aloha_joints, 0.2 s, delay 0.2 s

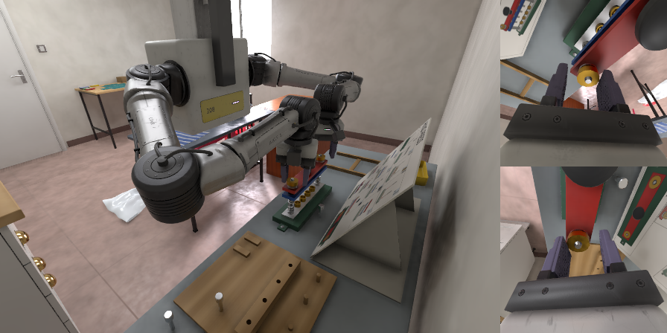R joints 71 32 -75 119 78 -101 155, 423 -93 150, 0 0 -100, 95 32 0, 43. L joints 77 33 -83 119 80 -96 -154, 420 92 150, 0 0 -100, -86 -51 0, 44. Torso joints 311. Base. Camera 676 -587 472, -56 68 -47, 78 62 -4
[1.340, 0.575, -1.443, 2.085, 1.405, -1.667, -2.689, 0.46, 1.231, 0.563, -1.314, 2.080, 1.355, -1.767, 2.707, 0.46, 0.311, 0.000, 0.000, 0.000]

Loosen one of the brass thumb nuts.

[1.314, 0.576, -1.460, 2.117, 1.374, -1.650, -2.658, 0.04, 1.203, 0.577, -1.331, 2.112, 1.331, -1.757, 2.725, 0.04, 0.310, 0.000, 0.000, 0.000]
